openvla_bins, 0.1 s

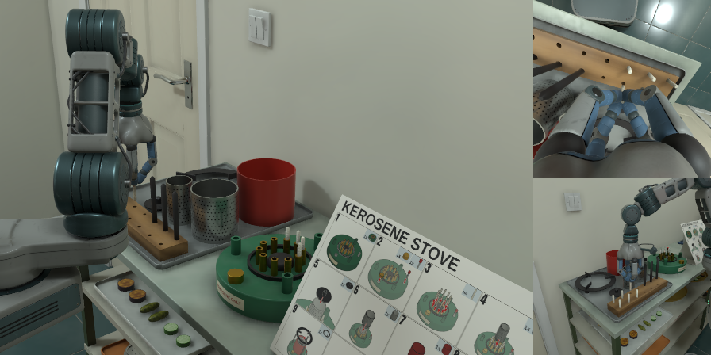R -316 -1 1596, -2 92 40, -17 -40 90, 3, tips 0 -10 157, 11 0 157, 0 12 157, -11 0 157. Camera 752, 2 -92 -40

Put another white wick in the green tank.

137 117 117 127 130 128 0 128 128 128 128 128 128 128 128 128 128 128 128
